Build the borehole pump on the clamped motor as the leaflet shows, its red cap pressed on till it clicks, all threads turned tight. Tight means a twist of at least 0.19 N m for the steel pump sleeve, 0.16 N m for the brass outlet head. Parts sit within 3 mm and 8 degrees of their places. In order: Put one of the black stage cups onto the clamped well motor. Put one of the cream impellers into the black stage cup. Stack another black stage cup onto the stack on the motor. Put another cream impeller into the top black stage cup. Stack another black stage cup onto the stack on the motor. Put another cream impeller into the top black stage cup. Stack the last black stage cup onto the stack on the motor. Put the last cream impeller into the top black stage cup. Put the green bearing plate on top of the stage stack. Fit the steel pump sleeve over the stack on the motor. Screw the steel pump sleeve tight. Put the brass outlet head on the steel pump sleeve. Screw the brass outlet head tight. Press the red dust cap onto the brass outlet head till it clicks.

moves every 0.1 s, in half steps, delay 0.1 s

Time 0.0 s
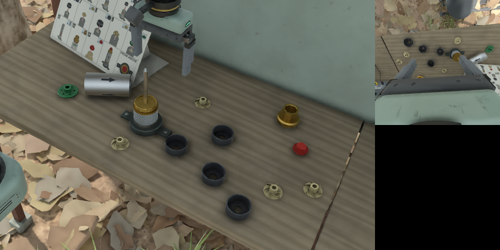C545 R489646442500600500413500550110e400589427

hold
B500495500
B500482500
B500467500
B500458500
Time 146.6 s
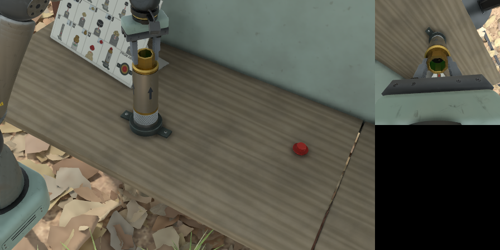C545 R477682492500600500405500469047e430594420

R498502500500608500500
R498502500500608500500
R498502500500608500500
R500502500500608500500
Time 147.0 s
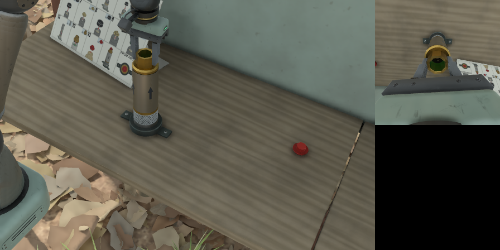C545 R477682492500600500413500549047e426593423

R500502500500608500500
R500502500500608500500e492496506
R498502500500608500500
R500502500500608500500
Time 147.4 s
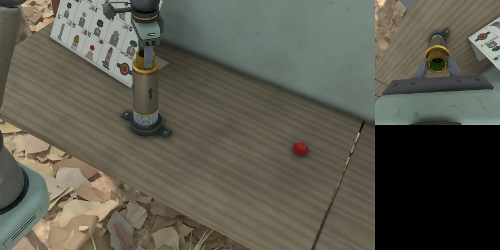C545 R477682492500600500487500599047e423592426

R500502500500608500500
R500502500500608500500
R500502500500608500500
R500502500500608500500
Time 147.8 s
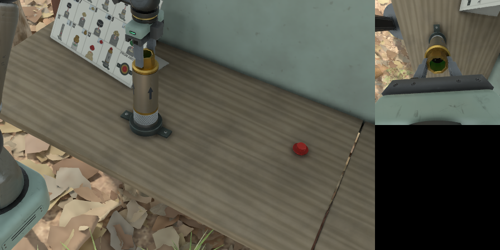C545 R477682492500600500556500583047e421592428

R500502500500608500500e494500502
R500502500500608500500
R500502500500606500500
R500502500500590500500
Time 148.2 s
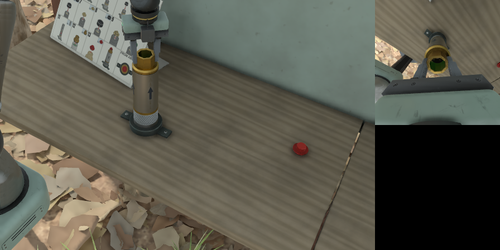C545 R477682492500600500599500515047e420592430

R498502500500568500500
R498500500500538500500
hold
R500500500500502500500
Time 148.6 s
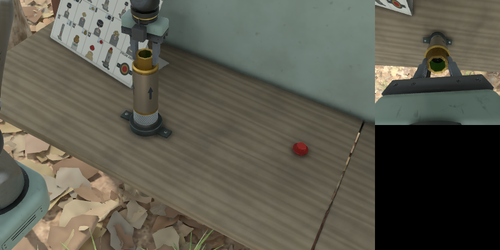C545 R477682492500600500593500464047e418591431

hold
hold
R498500500500500500514
hold
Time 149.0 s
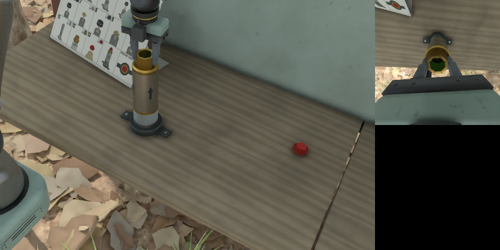C545 R477682492500600500593500463047e418591431

hold
hold
R502500500500494500500
R502500500500472500500
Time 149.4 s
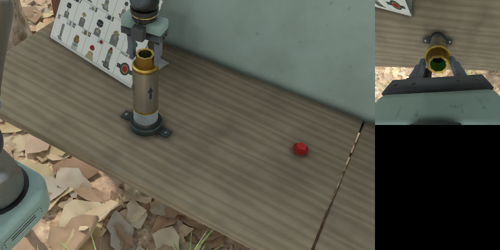C545 R477682492500600500593500463061e418591431

R500502500500444500500
R500500500500418500500
R500500500500400500500e512500489
R500500500500392500500
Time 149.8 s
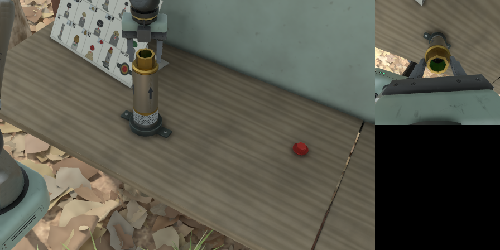C545 R477682492500600500598500521061e420592430

R500500500500390500500
R500500500500392500500
R500500500500392500500
R500500500500390500500
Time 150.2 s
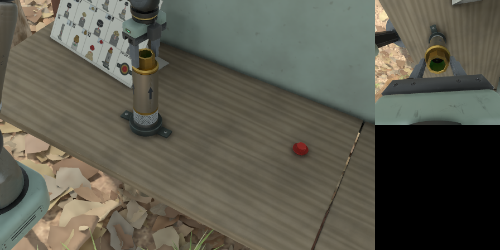C545 R477682492500600500550500586061e421592428

R500502500500390500500e513504487
R500502500500392500500
R500500500500392500500
R500498500500390500500
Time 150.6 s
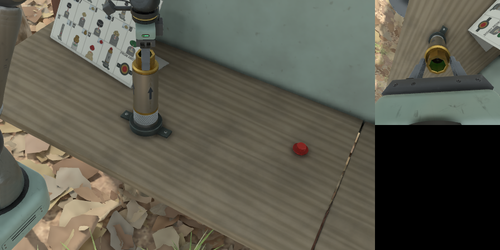C545 R477682492500600500470500595061e424592426

R500500500500390500500
R500500500500392500500e517504485
R500500500500392500500
R500500498500392500500
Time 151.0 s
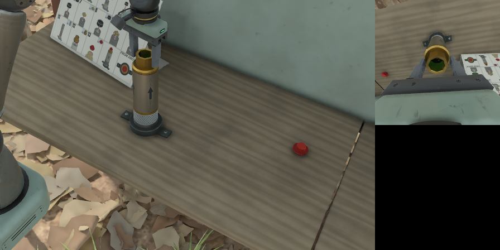C545 R477682492500600500409500542061e427593423

R500500500500390500500
R500500500500390500500e523508483
R502500500500392500500
R500500500500392500500
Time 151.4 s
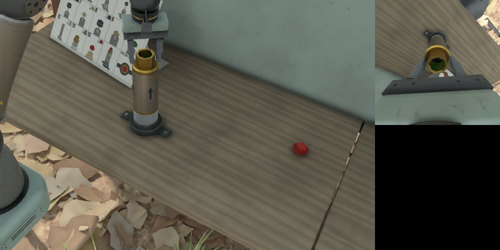C545 R477682492500600500404500471061e430594420

R498500500500390500500
R500500500500392500500e529514479
R502502500500392500500
R500502500500392500500
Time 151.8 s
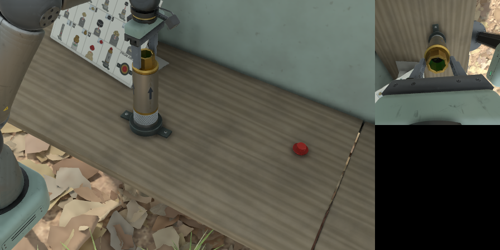C545 R477682492500600500457500410061e436597416

R498500500500392500500e537520474
R500500500502390500500
R502500500502390500500
R500500500500392500500
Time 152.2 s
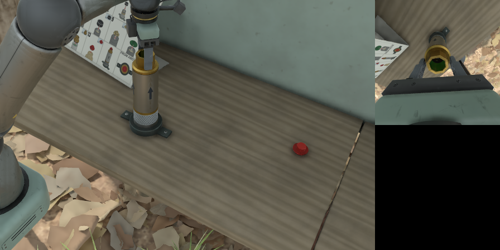C545 R477682492500600500538500408061e444601411

R500500500500396500500
R500500500500414500500
R500500500500438500500e539534482
R498500502500468500500
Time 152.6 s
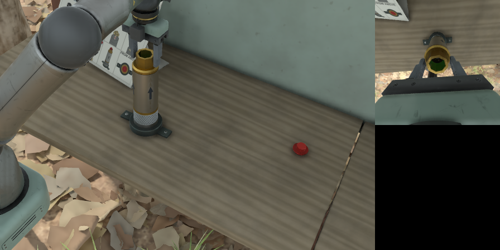C545 R477682492500600500589500455061e452608406

R502502500500490500500
R498500500
hold
R500500500500502500473
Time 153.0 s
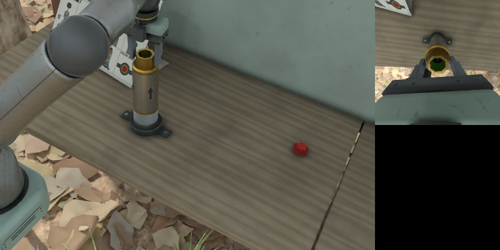C545 R477682492500600500593500463061e456611405

hold
hold
hold
R500500500500504500500
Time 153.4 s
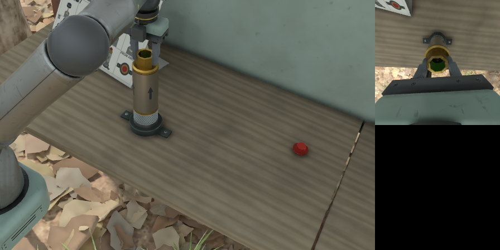C545 R477682492500600500593500463047e456611405

R498500500500526500500
R498500500500554500500
R498502500500580500500
R498502500500598500500e463470518
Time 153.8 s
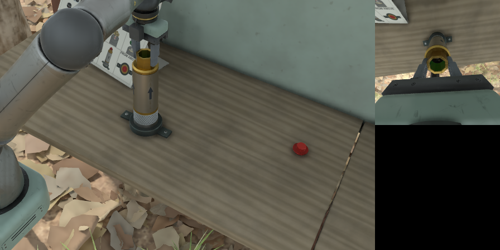C545 R477682492500600500579500438047e453608406

R498502500500606500500
R498502500500606500500
R498502500500608500500
R498502500500608500500
